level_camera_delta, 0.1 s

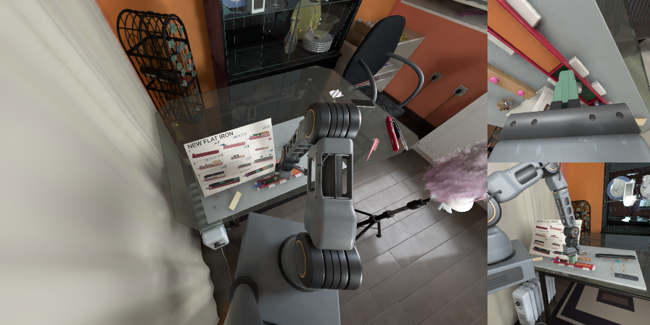R 202 783 407, -1 100 0, -14 -1 -99, 0. Base. Head 12 58. Camera 828, 0 85 53, 100 0 0

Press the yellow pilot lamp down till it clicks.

R500490500500500500500 B500500500
